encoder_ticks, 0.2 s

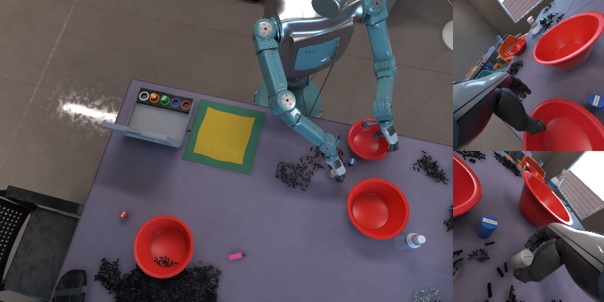R joints 81 7 -110 50 -121 33 -128, 644 -54 46, 0 0 -100, 96 27 0, 51, tips 15 13 124, 21 79 126, 4 80 126. L joints 50 12 -36 87 3 -95 53, 603 165 165, 0 0 -100, -92 -40 0, 67, tips 15 -6 125, 21 -88 126, 4 -88 125. Torso joints 306. Base. Camera 952 -606 1800, -31 5 -95, 29 96 -5
2965,2132,797,2613,675,2429,588,51,15,13,124,21,79,126,4,80,126,2617,2184,1643,3040,2081,970,2653,67,15,-6,125,21,-88,126,4,-88,125,306,0,0,2048

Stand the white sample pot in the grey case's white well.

2956,2125,796,2597,675,2421,584,43,15,18,124,21,76,125,4,78,125,2617,2184,1643,3040,2081,970,2653,68,15,-5,125,21,-88,126,4,-88,125,306,0,0,2048
